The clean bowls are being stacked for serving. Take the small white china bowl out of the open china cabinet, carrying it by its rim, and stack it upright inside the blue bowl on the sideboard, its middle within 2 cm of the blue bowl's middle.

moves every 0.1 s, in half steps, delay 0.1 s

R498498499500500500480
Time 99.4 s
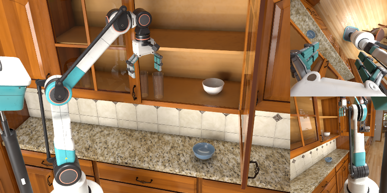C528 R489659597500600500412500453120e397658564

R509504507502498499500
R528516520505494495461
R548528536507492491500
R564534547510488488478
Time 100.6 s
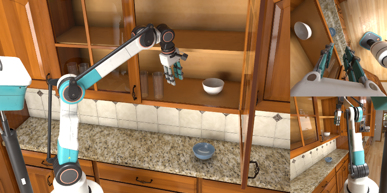C528 R526680624518596522427528437040e409660569

R572540555512486487500
R572540555512486487500
R572538555514486485500
R572538555514486485500
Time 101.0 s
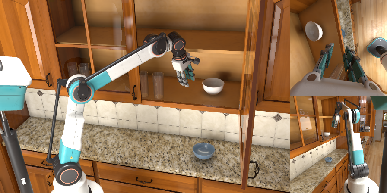C528 R543690637524592532438540433040e418663573

R570538553512486487500
R572538553512488487500
R566536552512488487500
R558530545511488489500
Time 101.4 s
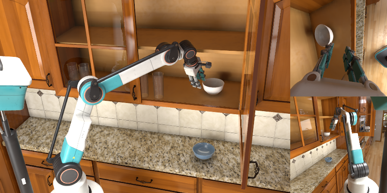C528 R559699649529586543449552431040e429667577

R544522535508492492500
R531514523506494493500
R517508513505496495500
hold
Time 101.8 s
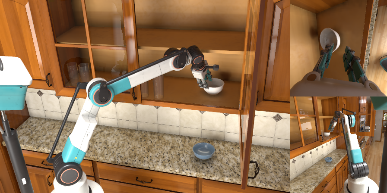C528 R568704657531581549456558431040e437672581

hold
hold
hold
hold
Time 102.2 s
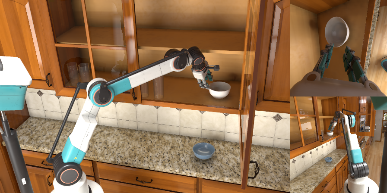C528 R569704657531581550457559432040e438672581

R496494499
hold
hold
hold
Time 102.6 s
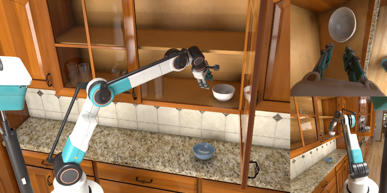C528 R569704657531581550457559432040e438672581

R499498496498502499497
R506498487495506503500
R511498476495512505500
R520500464492520508500
R524500459487524509500
